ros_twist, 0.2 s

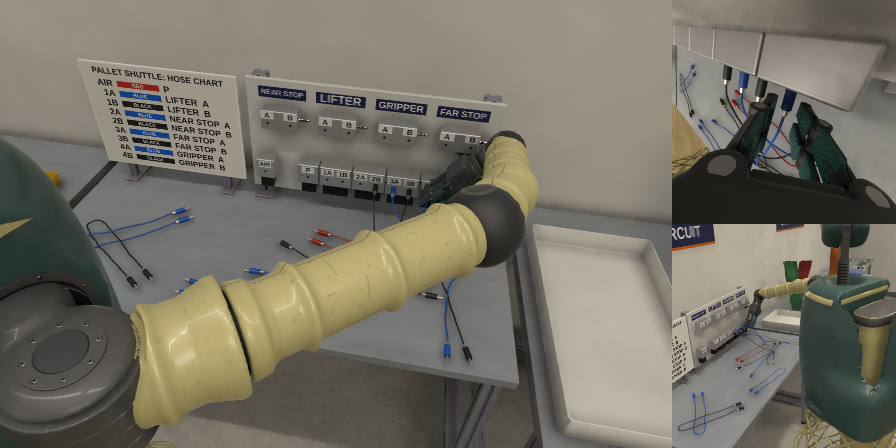R 958 -186 909, -19 59 -79, 34 -71 -61, 28. Base. Camera 3 -553 1665, 63 43 -65, 59 -81 3

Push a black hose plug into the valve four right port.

twist: {linear: {x: -0.004, y: -0.008, z: 0.002}, angular: {x: 0.00, y: 0.00, z: 0.00}}
gripper: {position: 0.028}
cmd_vel: {linear: {x: 0.000, y: 0.000}, angular: {z: 0.00}}
